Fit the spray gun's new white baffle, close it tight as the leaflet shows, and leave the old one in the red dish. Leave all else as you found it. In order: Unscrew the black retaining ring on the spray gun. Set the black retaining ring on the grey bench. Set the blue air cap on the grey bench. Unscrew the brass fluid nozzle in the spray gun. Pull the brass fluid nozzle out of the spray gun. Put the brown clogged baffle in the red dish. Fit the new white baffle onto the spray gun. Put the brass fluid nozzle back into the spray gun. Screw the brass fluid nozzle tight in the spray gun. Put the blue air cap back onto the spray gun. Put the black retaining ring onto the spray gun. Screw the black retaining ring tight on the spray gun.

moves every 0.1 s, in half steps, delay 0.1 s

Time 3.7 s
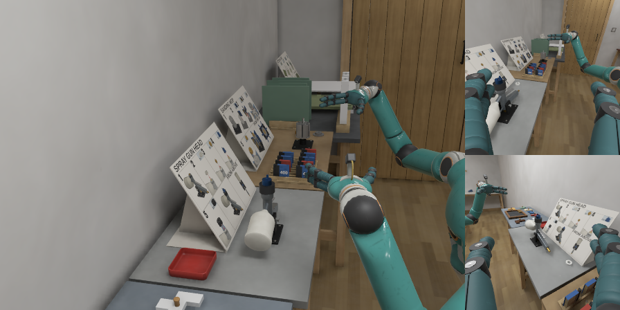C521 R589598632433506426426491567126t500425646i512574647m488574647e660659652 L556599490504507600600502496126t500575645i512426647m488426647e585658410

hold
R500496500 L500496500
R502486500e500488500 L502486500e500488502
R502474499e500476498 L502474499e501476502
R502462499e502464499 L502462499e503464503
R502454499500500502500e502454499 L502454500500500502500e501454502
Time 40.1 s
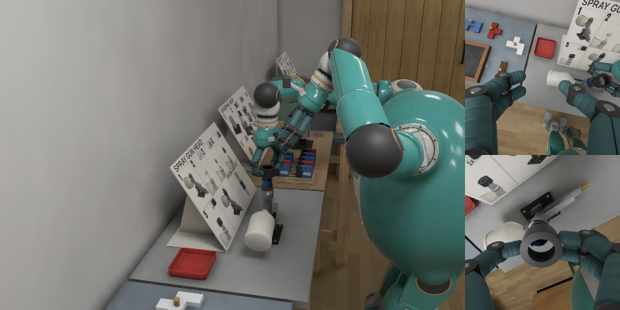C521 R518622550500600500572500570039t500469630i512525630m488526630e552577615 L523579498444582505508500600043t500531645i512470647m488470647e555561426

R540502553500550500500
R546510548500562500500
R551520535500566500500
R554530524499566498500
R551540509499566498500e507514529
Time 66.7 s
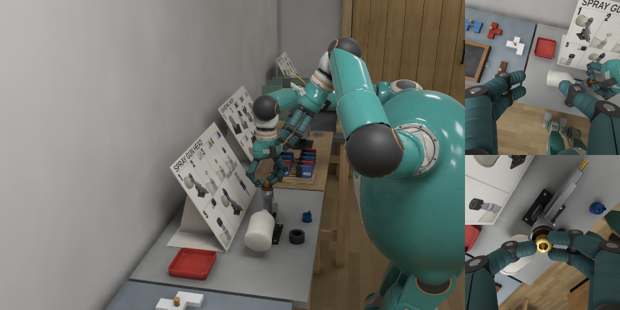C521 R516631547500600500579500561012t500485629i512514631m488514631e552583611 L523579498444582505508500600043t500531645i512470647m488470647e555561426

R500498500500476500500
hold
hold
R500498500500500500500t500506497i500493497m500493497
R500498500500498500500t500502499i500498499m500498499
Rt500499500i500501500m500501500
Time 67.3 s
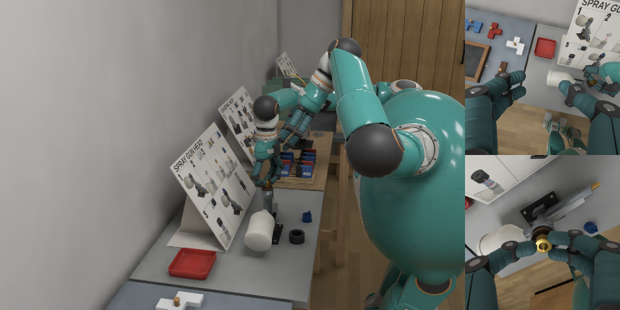C521 R516631547500600500566500575012t500485629i512514631m488514631e552583611 L523579498444582505508500600043t500531645i512470647m488470647e555560426

R500498500500508500500t500498500i500502500m500502500
R500500500500546500500t500496500i500504500m500504500
R500500502500586500500t500495500i500505500m500505500e500494500
R500502502500606500500
R500500502500608500500
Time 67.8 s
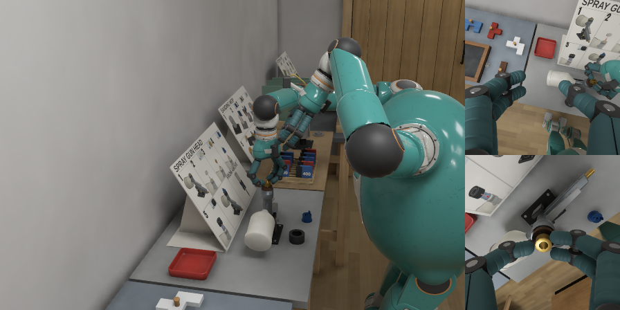C521 R516631547500600500591500541021t500480629i512518631m488518631e552582611 L523579498444582505508500600043t500531645i512470647m488470647e555560426

R500500500498608501500
R500500500500610502500e501496502
R501500502500610500500
R501500502498608500500
R500500500498608501500
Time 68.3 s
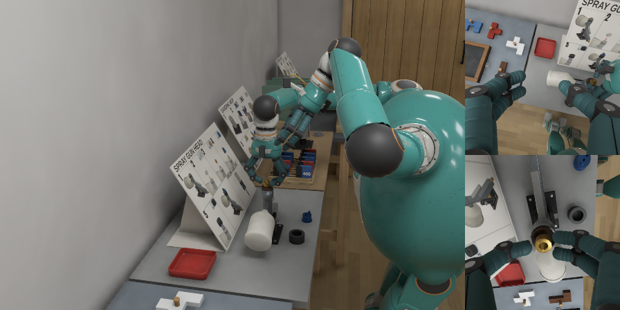C521 R516631547500600500583500445023t500479629i512520631m488520631e552583612 L523579498444582505508500600043t500531645i512470647m488470647e555560426

R500500500500608502500e500496500
R502500500500608500500
R502500500498610500500
R502500500498608500500e500496502
R500500500500608500500
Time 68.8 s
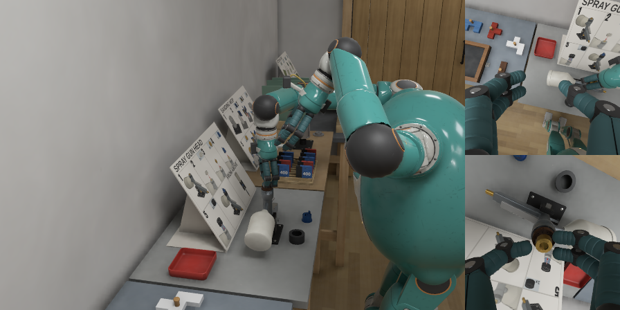C521 R516631547500600500498500400023t500479629i512520631m488520631e552582612 L523579498444582505508500600043t500531645i512470647m488470647e555561426

R500500500500610502500
R502500499500608502500
R502500499500608502500
R500500498498608500500e500494498
R500500498498608500500
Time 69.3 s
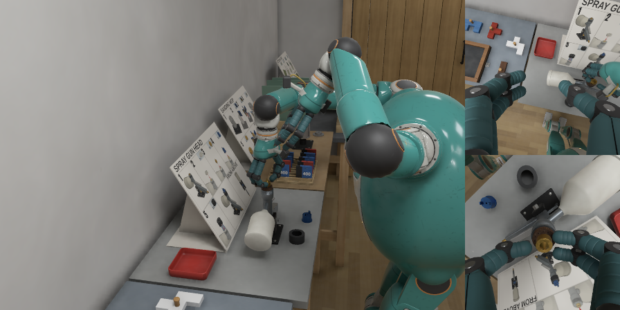C521 R516631547500600500415500448023t500479629i512520631m488520631e552582612 L523579498444582505508500600043t500531645i512470647m488470647e555560426

R498500500500610502500
R500502500500608502500
R500500500500610500500e500496500
R500500500498610500500
R500500498500608502500
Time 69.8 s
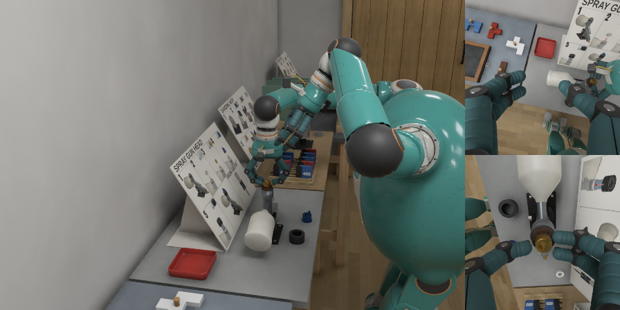C521 R516631547500600500411500545023t500479629i512520631m488520631e552581612 L523579498444582505509500600043t500531645i512470647m488470647e555561426

R500500498500608502500
R498500500500608502500e500492498
R498500500498608500500
R498500500498602500500
R500502500500564500500
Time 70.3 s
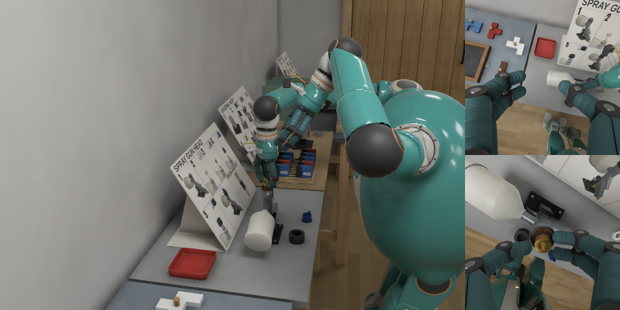C521 R516631547500600500489500599023t500479629i512520631m488520631e552581611 L523579498443582505508500600043t500531645i512470647m488470647e555560426

R500500500500524500500
hold
hold
Rt500506500i500495500m500495500
R500500500500502500500
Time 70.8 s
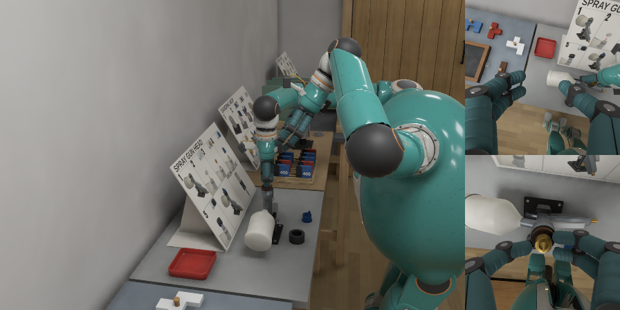C521 R516631547500600500509500600022t500480629i512519631m488519631e552581611 L523579498444582505508500600043t500531645i512470647m488470647e555560426

R500500500500500500500t500506500i500494500m500495500
R500500500500496500500t500499500i500498500m500498500
R500500500500498500500t500503497i500496497m500496497
R500500500500494500500t500511492i500491494m500491494
R500500500500456500500t500517488i500486491m500486491
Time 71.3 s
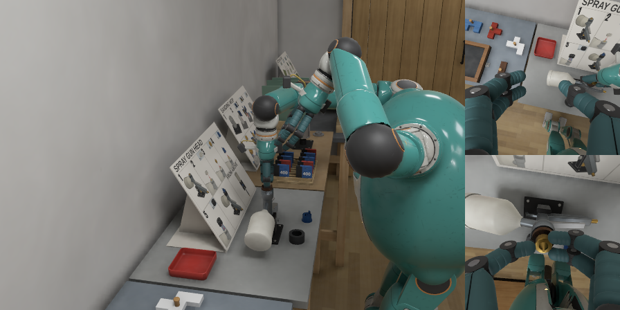C521 R516631547500600500507500600012t500484628i512514630m488514630e552581611 L523579498444582505508500600043t500531645i512470647m488470647e555560426

R500500500500416500500
R500498500502396500500t500515492i500487494m500487494e502496500
R500498500502392500500t500513493i500488494m500488494
R500500500500392500500t500514492i500487493
R500500500500392498500
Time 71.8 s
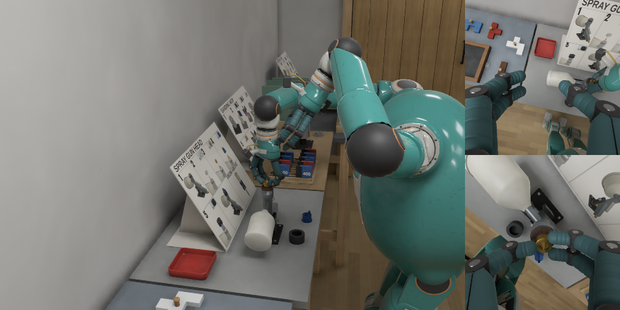C521 R516631547500600500426500567012t500485629i512514631m488514631e552581611 L524579498444582505508500600043t500531645i512470647m488470647e555560426

R500500500500392498500t500512493i500488494m500489494
R500500500500390498500t500511494i500489494m500490494e500498502
R500500500500390500500t500510495i500490495m500490495
R500500500502390500500t500509495i500491495m500491495
R500500500502392499500
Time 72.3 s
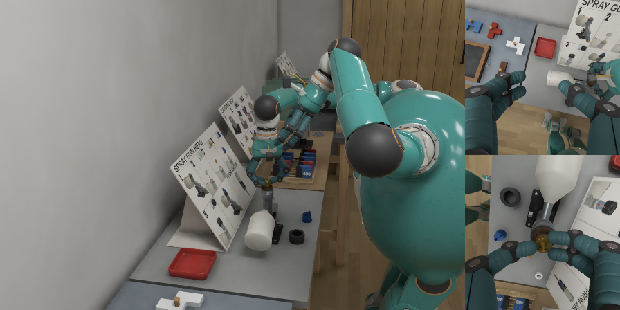C521 R516631547499600500404499473012t500485629i512514631m488514631e552582612 L523579498444582505508500600043t500531645i512470647m488470647e555560426

R500500500500390498500
R500500500500390498500t500508495m500492495
R500500500500392498500i500492495e500496500
R500500500502392500500t500508496
R500498500502390500500
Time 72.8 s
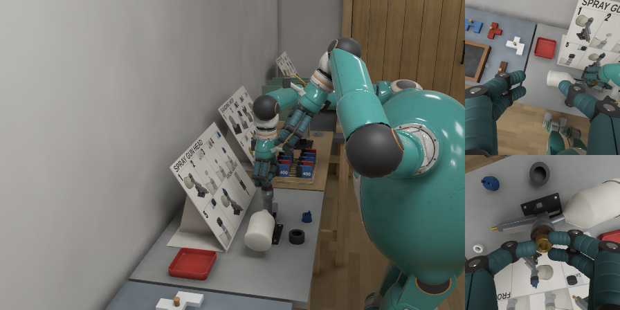C521 R516631547500600500471500404012t500485629i512514631m488514630e552582612 L523579498444582505508500600043t500531645i512470647m488470647e555561426

R500498500502390499500
R500498500500392498500t500509495i500491495m500491495
R500498500500392500500
R500498500500392500500
R500498500502390499500e500494498
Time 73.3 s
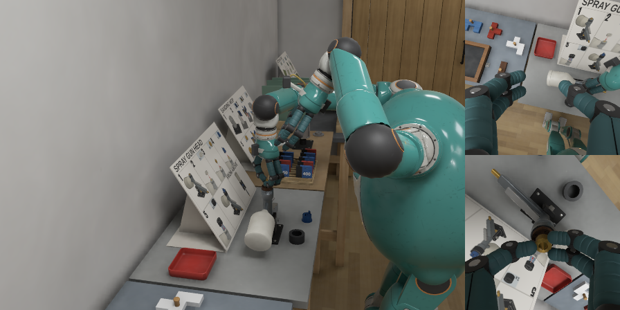C521 R516631547500600500565500424012t500485629i512514631m488513630e552583612 L523579498444582505508500600043t500531645i512470647m488470647e555561426

R500498500502390499500
R500498500500390500500
R500498500500392500500
R500498500500392500500
R500498500502392500500
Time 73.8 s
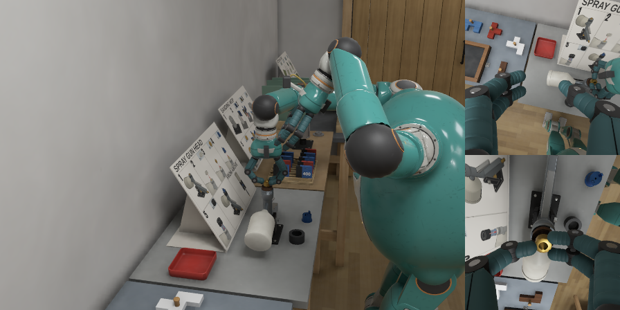C521 R516631547500600500599500515012t500485629i512514631m488513630e552583611 L523579498444582505508500600043t500531645i512470647m488470647e555561426

R500498500502392500500e500492498
R500498500502398499500
R500498500500436498500
R500498500500476500500
hold
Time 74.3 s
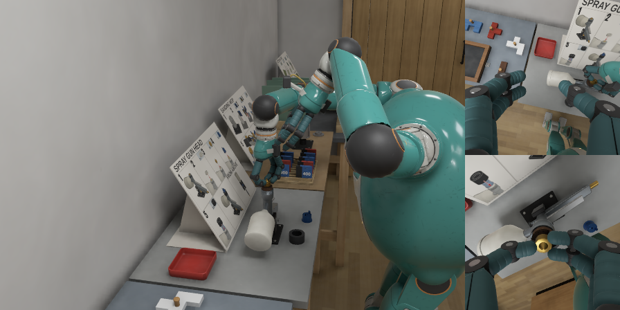C521 R516631547500600500566500575012t500485629i512514631m488513631e552583611 L523579498444582505508500600043t500531645i512470647m488470647e555560426

hold
Rt500506497i500494497m500494497
Rt500502499i500498499m500498499
Rt500499500i500501500m500501500
R500498500498508500500t500498500i500502500m500502500
R500500500498544500500t500496500i500504500m500504500
R500502502500582500500t500495500i500505500m500505500
R500502502500600500500
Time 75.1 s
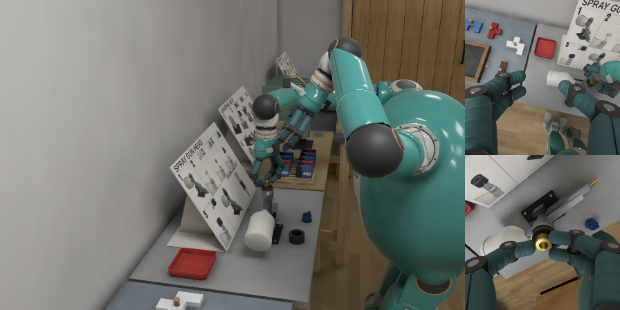C521 R516630547500600500581500559017t500482629i512517631m488516631e552583611 L523579498444582505508500600043t500531645i512470647m488470647e555560426

R500500500500604502500t500498500m500503500e501496502
R502500500500602502500
R502500500500604500500
R500502502498604500500
R500502502498604500500e500496502
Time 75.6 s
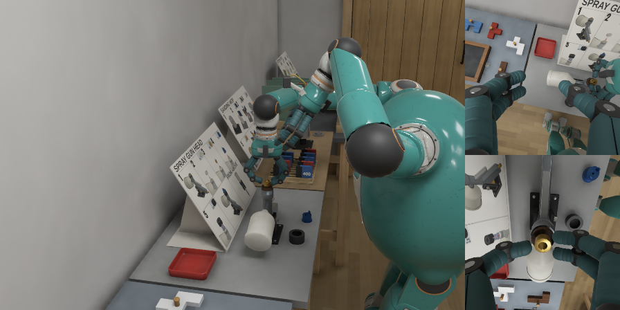C521 R516631547500600500595500468024t500479629i512520631m488520631e552583611 L524579498444582505508500600043t500531645i512470647m488470647e555560426

R500502502500604500500
R500500500500604502500
R500500498500604502500
R502500500500604500500e500496502
R502500500498604500500
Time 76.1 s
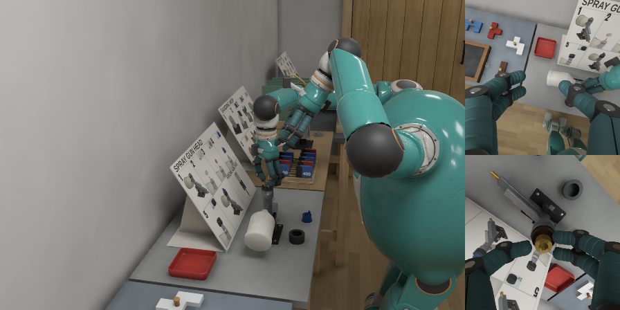C521 R516631547500600500527500404024t500479629i512520631m488520631e552582611 L523579498444582505508500600043t500531645i512470647m488470647e555561426

R500500500498598501500
R500500500500562502500
hold
hold
hold
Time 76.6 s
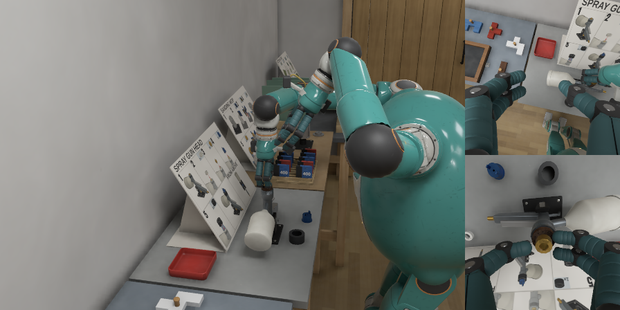C521 R516631547500600500471500404024t500479629i512520631m488520631e552582612 L523579498443582505508500600043t500531645i512470647m488470647e555561426

R500498500500502500500t500506501i500494500m500495500
hold
R500498500500498500500t500506500m500495500
Ri500496500m500495500
Rt500501498i500497498m500498499
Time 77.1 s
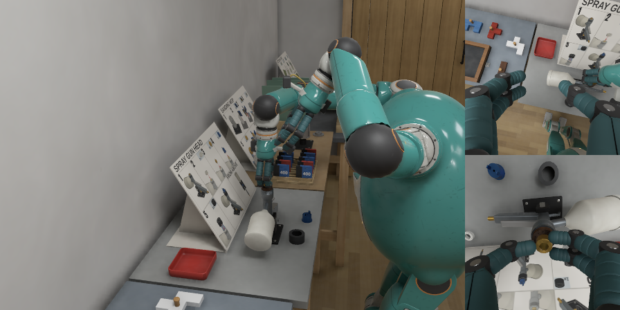C521 R516631547500600500472500404013t500484630i512515632m488515631e552582612 L523579498444582505508500600043t500531645i512470647m488470647e555561426

R498500500500494500500t500507494i500492495m500493496
R498500500500458500500t500511492i500489493m500491494
R500498500500418498500t500510494i500490494
R498498501500400498500t500511494
R498498500500396500500t500509495i500491495m500493496e502494499
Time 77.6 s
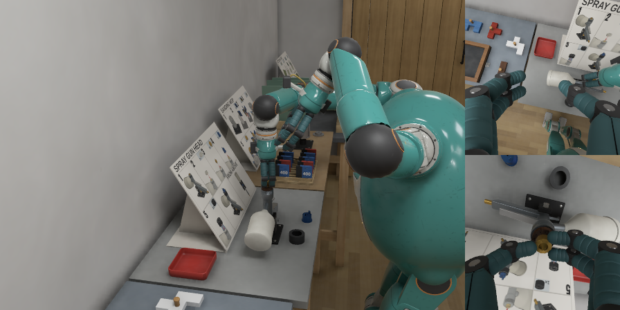C521 R516631547500600500521500402012t500485629i512514631m488514630e552583612 L523579498444582505508500600043t500531645i512470647m488470647e555561426

R500498500502396500500t500510494i500490494m500492495
R500498500502396500500m500491495
R500498500500396498500t500512493i500487493m500489494
R500498500500396498500t500512494i500488494
R500498500502396500500
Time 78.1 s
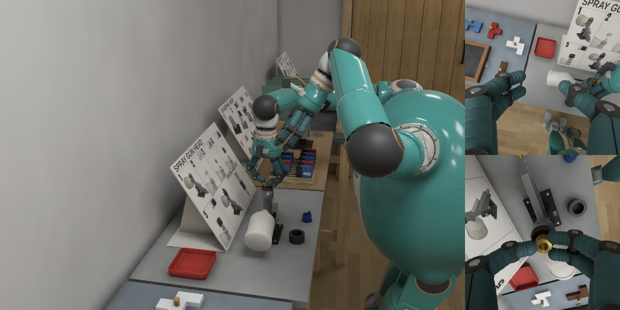C521 R516631547500600500592500461012t500485629i512514631m488514631e552583611 L523579498444582505509500600043t500531645i512470647m488470647e555560426

R500498500502396500500t500510494i500489494m500490495
R500498500500396498500t500509495m500491495e498494500
R500498500500396498500i500490494
R500498500500396500500t500508496i500491495m500492496
R500498498500402500500
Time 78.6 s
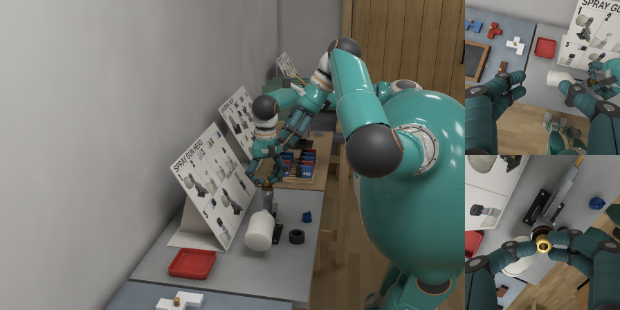C521 R516630547500600500584500554011t500485629i512514631m488514631e552583611 L523579498443582505508500600043t500531645i512470647m488470647e555561426

R500498500500440500500t500507496m500493496
R500498500500478500500
R500494500t500505497i500492496m500494496
R500494500t500504498i500494496m500495497
R500496500
